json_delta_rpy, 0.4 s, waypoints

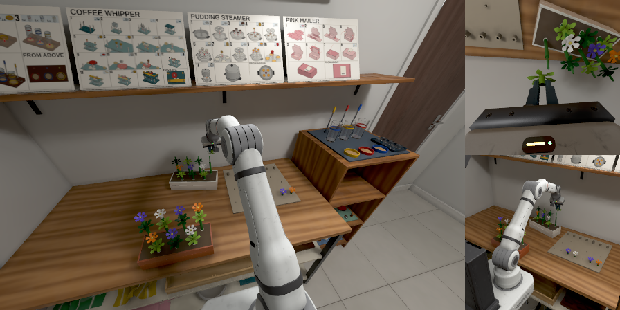R 820 87 264, 49 7 -87, -16 99 -2, 12. Base. Camera 10 132 765, 81 -18 -56, -21 -98 0

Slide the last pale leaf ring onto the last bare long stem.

{"arm": {"position": {"x": 1.9, "y": 18.0, "z": -18.0}, "rotation": {"roll": -0.1, "pitch": 0.0, "yaw": 0.9}, "grip": 0.00}, "base": {"forward": 0.5, "left": 0.0, "turn_left": 0.0}}
